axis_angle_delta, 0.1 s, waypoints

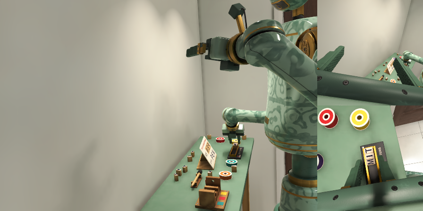R 231 -397 61, -12 -53 -84, -98 22 0, 34. L 362 366 549, 48 -88 -7, -87 -45 -20, 110. Base. Camera 385 1116 553, 17 -97 -17, -98 -15 -9

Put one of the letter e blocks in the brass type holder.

right position: -2.3 -5.1 1.8; rotation: 0.00 -0.01 1.00 11.9
left position: 0.0 0.0 0.0; rotation: 0.63 -0.20 0.75 0.2
base: 0.0 0.1 0.0
